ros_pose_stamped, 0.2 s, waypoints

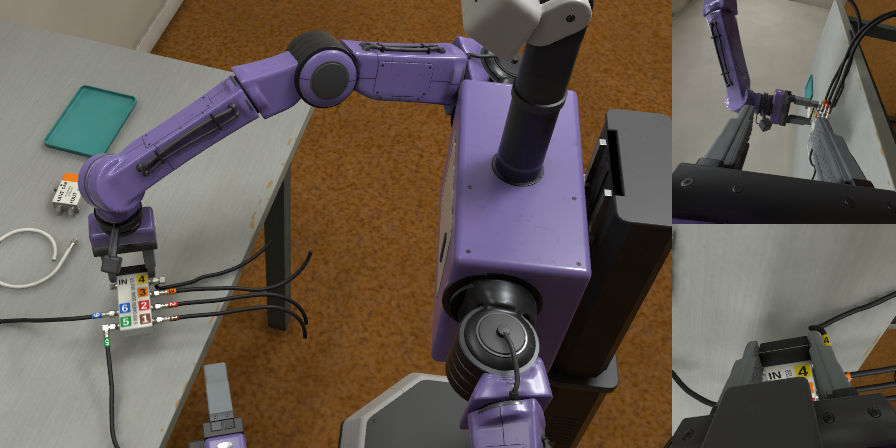R 605 24 872, 1 0 -100, -95 -31 -1, 49. L 412 268 978, 31 -95 0, 0 0 -100, 60. Camera 231 833 2049, 4 -63 -78, -99 -11 4
right_pose: {position: {x: 0.6054, y: 0.0237, z: 0.8717}, orientation: {x: -0.808, y: 0.589, z: -0.004, w: 0.001}}
right_gripper: {position: 0.0495}
left_pose: {position: {x: 0.4119, y: 0.2675, z: 0.9777}, orientation: {x: -0.111, y: 0.697, z: -0.700, w: 0.110}}
left_gripper: {position: 0.0601}

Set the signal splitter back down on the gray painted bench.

right_pose: {position: {x: 0.6001, y: 0.0404, z: 0.8535}, orientation: {x: -0.808, y: 0.589, z: -0.002, w: 0.003}}
right_gripper: {position: 0.0394}
left_pose: {position: {x: 0.4117, y: 0.2675, z: 0.9779}, orientation: {x: -0.110, y: 0.697, z: -0.700, w: 0.110}}
